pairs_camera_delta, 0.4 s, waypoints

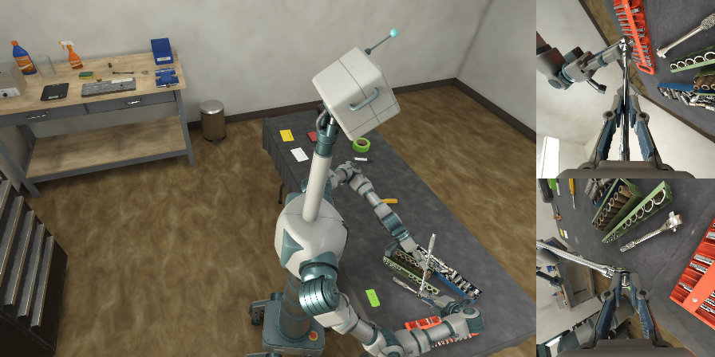R 648 489 1346, -27 -2 96, 30 95 10, 13. L 653 365 1369, 56 81 -17, 28 1 96, 11. Base. Camera 1427, 1 -71 -71

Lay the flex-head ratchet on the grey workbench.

R: position x=+4 y=+0 z=-20 rotation rx=-0.1 ry=+0.0 rz=+0.2 grip=+26 | L: position x=+0 y=-1 z=-1 rotation rx=-0.1 ry=+0.0 rz=-0.1 grip=-11
